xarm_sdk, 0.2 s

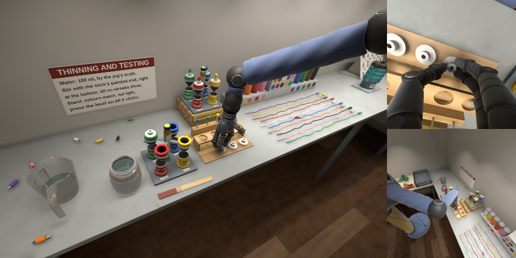R 645 -564 38, 1 0 -100, 1 100 0, 14, tips 0 -21 177, 15 15 178, -15 16 178. Base. Camera 280 45 695, 53 -57 -63, -69 -72 7
arm.set_servo_cartesian([645.2, -564.3, 38.0, -179.9, 0.4, 179.3])
arm.set_gripper_position(80)
arm.move_thumb(0.0, -21.4, 176.9)
arm.move_index(15.2, 15.2, 178.0)
arm.move_middle(-15.2, 15.6, 177.9)
base.move(0.0, 0.0, 0.0)

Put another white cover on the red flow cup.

arm.set_servo_cartesian([644.7, -565.0, 35.8, -179.6, 0.3, 179.3])
arm.set_gripper_position(68)
arm.move_thumb(0.0, -19.4, 176.9)
arm.move_index(15.2, 14.2, 178.0)
arm.move_middle(-15.2, 14.6, 177.9)
